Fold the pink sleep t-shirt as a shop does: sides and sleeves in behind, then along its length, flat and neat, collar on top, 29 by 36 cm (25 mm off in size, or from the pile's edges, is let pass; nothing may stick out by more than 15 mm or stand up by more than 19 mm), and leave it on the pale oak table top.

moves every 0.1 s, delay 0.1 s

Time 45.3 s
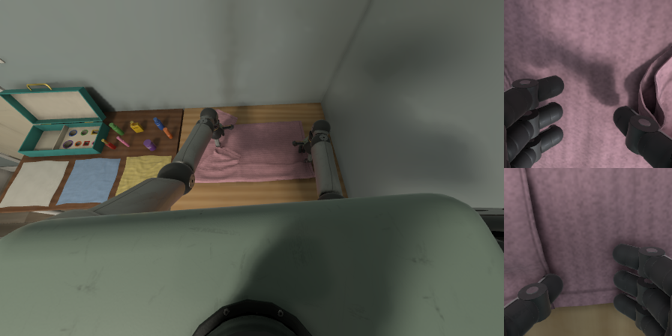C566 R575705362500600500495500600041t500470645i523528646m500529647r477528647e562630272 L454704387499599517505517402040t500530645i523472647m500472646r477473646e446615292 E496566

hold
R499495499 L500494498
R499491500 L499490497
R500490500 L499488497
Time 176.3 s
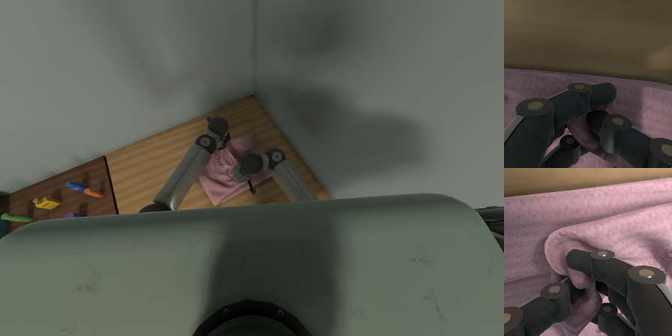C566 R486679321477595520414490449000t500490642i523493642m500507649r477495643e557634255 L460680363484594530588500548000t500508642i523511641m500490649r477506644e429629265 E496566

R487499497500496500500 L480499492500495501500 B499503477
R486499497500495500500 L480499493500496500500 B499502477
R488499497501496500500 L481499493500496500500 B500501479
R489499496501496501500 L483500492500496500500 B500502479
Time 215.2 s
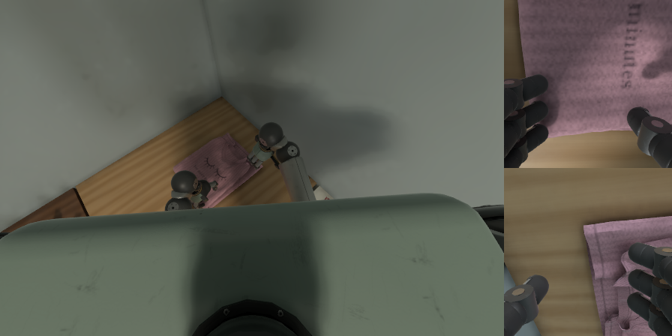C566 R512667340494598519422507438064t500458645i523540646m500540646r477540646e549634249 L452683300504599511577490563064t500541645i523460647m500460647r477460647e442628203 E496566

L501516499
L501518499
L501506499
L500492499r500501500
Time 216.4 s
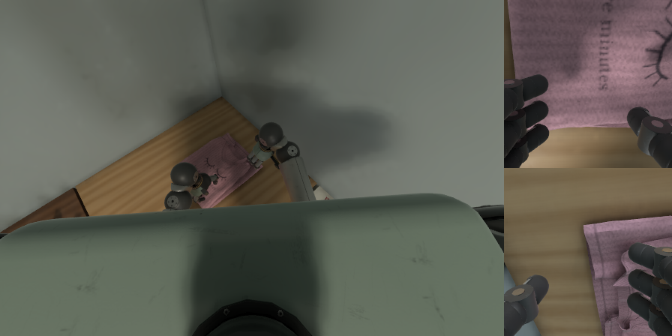C566 R512667339494598519422507438064t500458645i523540646m500540646r477540646e549634249 L453675306503599512577490563064t500541645i523460647m500460647r477460647e442630209 E496566

L499489523
L498492521
L499496511501500500500
L500498503
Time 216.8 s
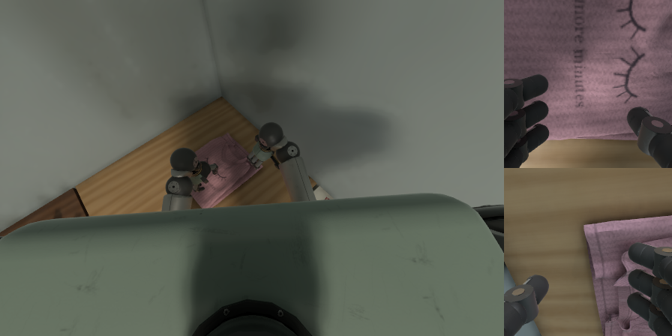C566 R512667339494598519422507438064t500458645i523540646m500540646r477540646e549634249 L452671316503599513577490563064t500541645i523460647m500460647r477460647e443633220 E496566

hold
hold
R497500500501500501500 L502499507
R494501502 L505499517
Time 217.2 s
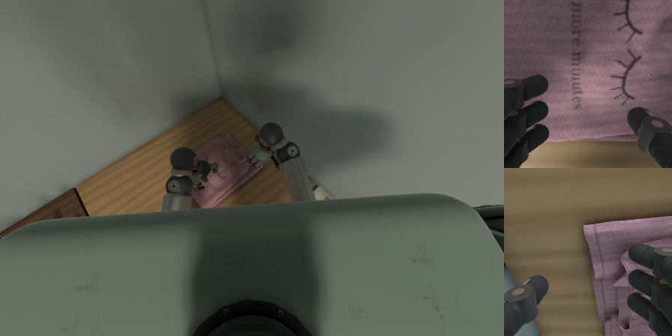C566 R512667339494598519422507438064t500458645i523540646m500540646r477540646e549634249 L452671317503599514577489563064t500541645i523460647m500460647r477460647e443633220 E496566

R493502503501500500500 L507500522500500499500
R492503503 L507500523
R492503503502500500500 L507500524501500499500
R491503503 L507499526
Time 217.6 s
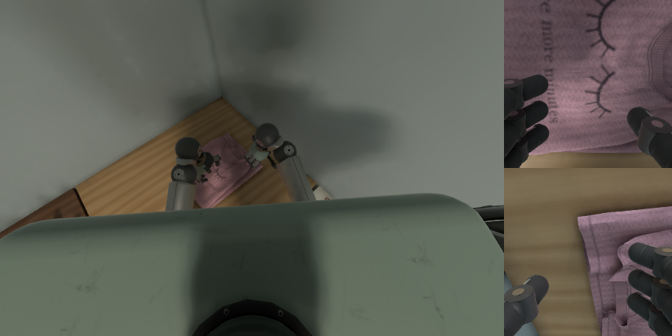C566 R509668341493598521422508438064t500458645i523540646m500540646r477540646e550634251 L455671326503599514577489563064t500541645i523460647m500460647r477460647e444635229 E496566

R491504503502500501500 L508499528
R490504503502500501500 L508500529501500499500
R491505503502500500500 L508501530
R491506502502500500500 L508500531
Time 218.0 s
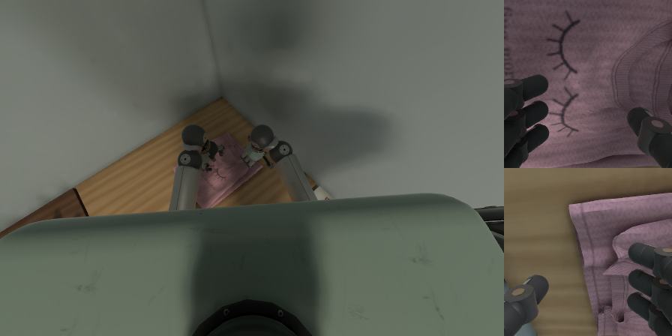C566 R504671343493597524422510438064t500458645i523540646m500540646r477540646e554634255 L459672341505599514577487563064t500541645i523460647m500460647r477460647e446634245 E496566

R491506502502500501500 L508500532500501499500
R491506503503500501500 L508501532
R491508503503501500500 L509501532500500499500
R492509503503501500500 L509502532
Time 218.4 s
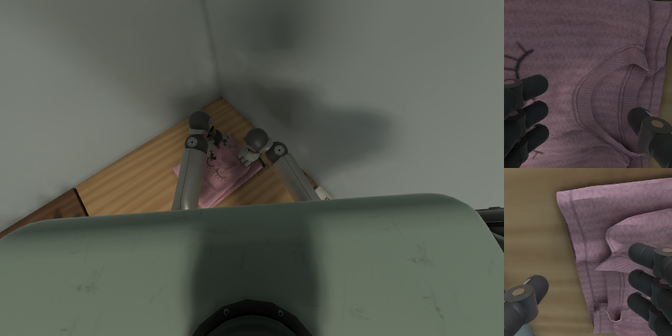C566 R500674344493596527422512439064t500458645i523540646m500540646r477540646e558634259 L462672355506599514577487562064t500541645i523460647m500460647r477460647e448632259 E496566

R492510502503500501500 L509504535500500499500
R494510501502500501500 L509506535499500498500
R496510501502500501500 L508508534499500498500
R497510500 L507510530499500499500
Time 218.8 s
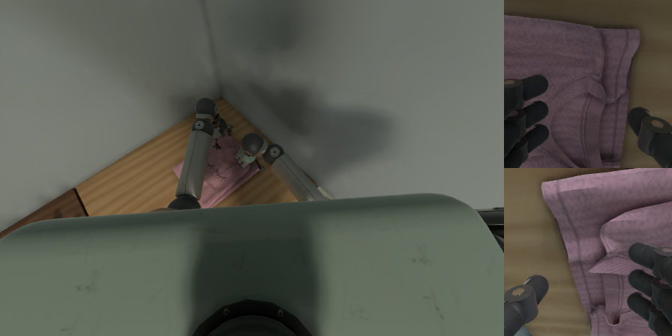C566 R497678345492595530421513440064t500458645i523540646m500540646r477540646e561633262 L466675369508599512577486563064t500541645i523460647m500460647r477460647e451628270 E496566

R499510499 L506511524499500499500
R500510499 L504512516
R500510499 L502515509500500499500
R500509499 L500517504
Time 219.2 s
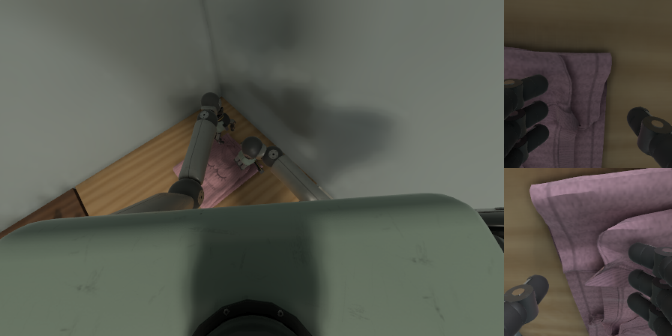C566 R496683345492595531421513440064t500458645i523540646m500540646r477540646e564632263 L468680379509599510577486563064t500541645i523460647m500460647r477460647e453621282 E496566

R500509499 L500520501
R500508498 L500520500e496498505
R500505498 L500512499e496498504
hold
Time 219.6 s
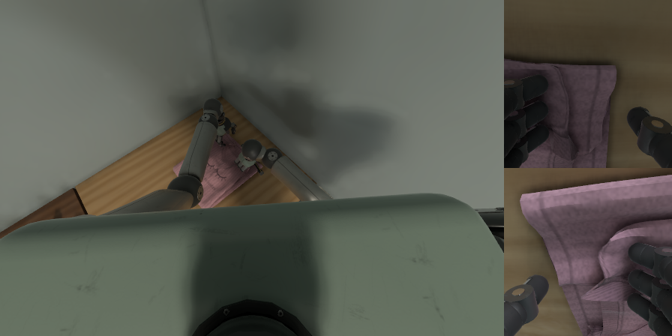C566 R497687345492595531421513440064t500458645i523540646m500540646r477540646e566632264 L468689380510599510577486563064t500541645i523460647m500460647r477460647e452620284 E496566

hold
Li500499500
L500500499
R501500499 L501500500
R502501499
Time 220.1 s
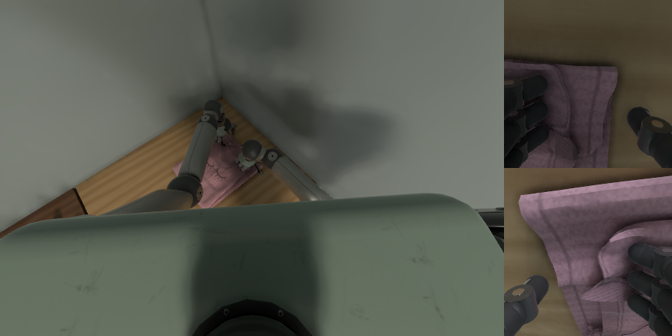C566 R497687345492595531421513440064t500458645i523540646m500540646r477540646e566632264 L468689380510599510577486563064t500541645i523460647m500460647r477460647e452620284 E496566

R503501499 L502499500
R503500498 L502499501
R504500497 L502499501
R505500497 L502499501
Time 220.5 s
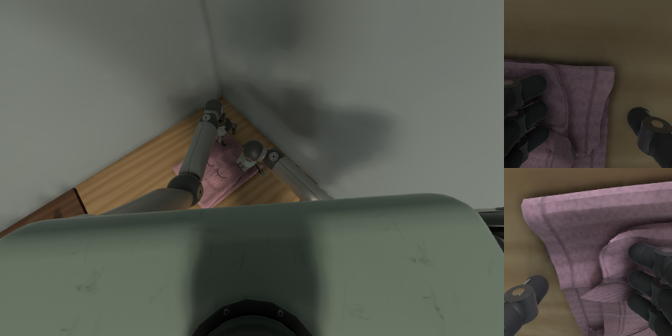C566 R498688345492595531421513440064t500458645i523540646m500540646r477540646e567632264 L469689381510599510576486563064t500541645i523459647m500460647r477460647e452619285 E496566

R505500497 L502499501i500501500
R505499497 L502499501
R506499498i500500501 L502499500
R505500498 L502499500
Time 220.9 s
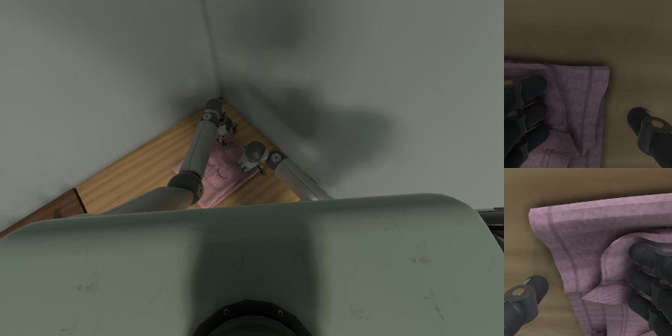C566 R500687344492595531421513440064t500458645i523540646m500540646r477540646e568632262 L470689381510599510576486563064t500541645i523459647m500460647r477460647e453619286 E496566

R503500498
hold
Li500501500
hold
Ri500498499
hold
Li500502500
Ri500498500
hold
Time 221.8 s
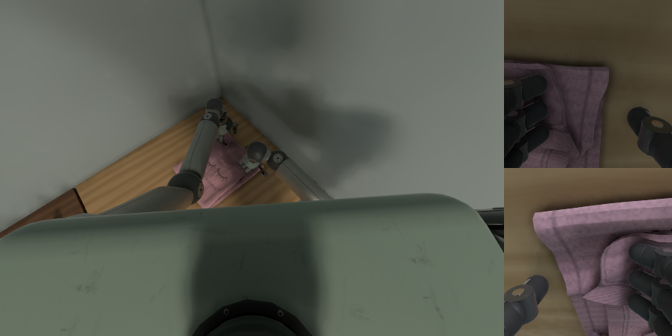C566 R501688344492595531421513440064t500458645i523540646m500540646r477540646e568633261 L470689381510599510576486563064t500541645i523460647m500460647r477460647e453618286 E496566

hold
R502499499 L501500500
R503499499 L502499501
R505500499 L503499502
R505500499 L503499502i500500501
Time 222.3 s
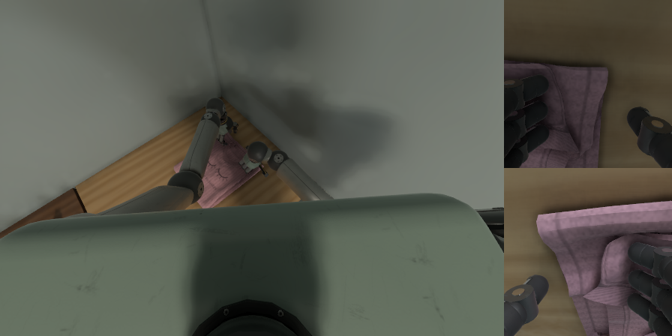C566 R502688344492595531421513440064t500458645i523540646m500540646r477540646e569633261 L471689382510599510576486563064t500541645i523461647m500460647r477460647e453618287 E496566

R505500499 L503499502i500499500
R505499499 L503499502
R505499499 L502499501
R504499498 L502499501
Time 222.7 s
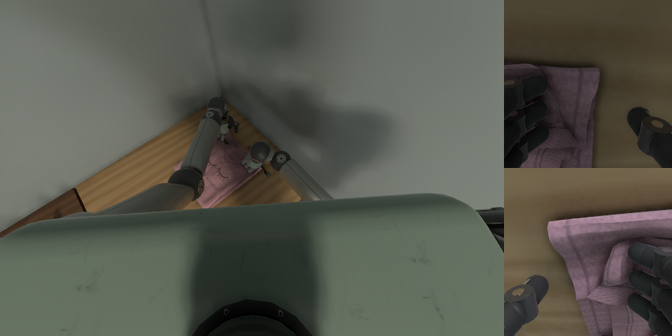C566 R504688343492595531421513440064t500458645i523540646m500540646r477540646e570633260 L472689383510599510577486563064t500541645i523460647m500460647r477460647e454617288 E496566

hold
R501500499
hold
Ri500500501
hold
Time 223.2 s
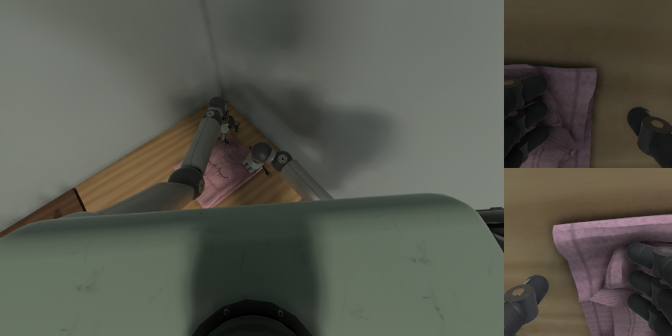C566 R505688343492595531421513440064t500458645i523540647m500540646r477540646e570633259 L472689384510599510576486563064t500541645i523460647m500459647r477460647e454616289 E496566

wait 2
R498499500498500497500i500500499
R497499500495500495500
R496498501493500494500 L500500499
R497499501493500494500
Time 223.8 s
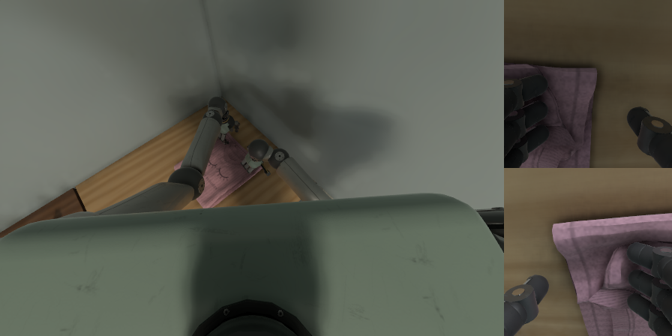C566 R504688344497597525422513439064t500458645i523539646m500540646r477540646e564633261 L472689384510599510576486563064t500541645i523460647m500459647r477460647e454616289 E496566

R498500501493500494500i500501500
R499502500493500494500 Lm500501499
R498502500494500495500
R499503500496500496500 L500500499
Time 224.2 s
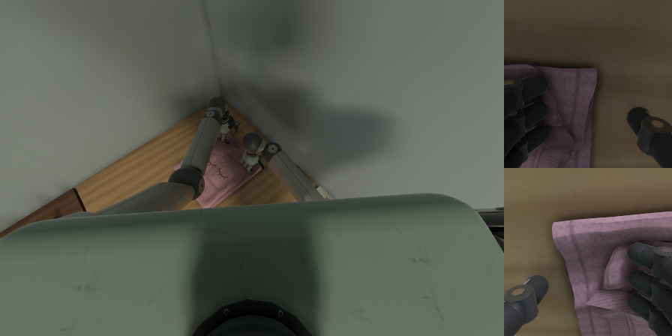C566 R504688344505599515423514437064t500458645i523539646m500540646r477540646e556632265 L472689383510599510576486563064t500541645i523460647m500460646r477460647e454616289 E496566

R501502500 L501500500
R503501500 L501499501
R504500500 L502499501
R505500500 L503499501
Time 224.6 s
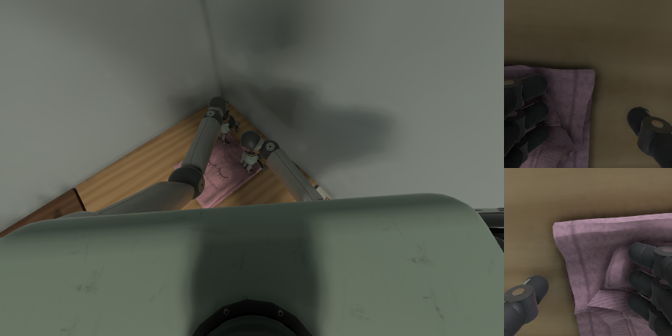C566 R504689344507599513423514437064t500458645i523540646m500540646r477540646e555632266 L473690384510599510576486563063t500541645i523460647m500460646r477460647e454616290 E496566

R505500501 L504499502
R504500501m500499501 L504499502
R504500501r500500501 L503499502
R504500500 L502499501r500499500
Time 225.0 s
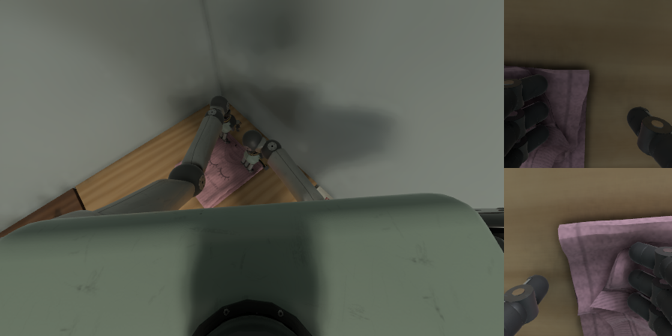C566 R506689345507599513423514437064t500458645i523541646m500540647r477540646e556632266 L474690385510599510576486563063t500541645i523460647m500460646r477460647e455614291 E496566

hold
Ri500499501
Rr500499500
L500499499
hold
Lr500501500
hold
R501498500501500499500m500499499r500499499 L501498499501500500500
R502497501501500498500i500498499 L502496500502500500500
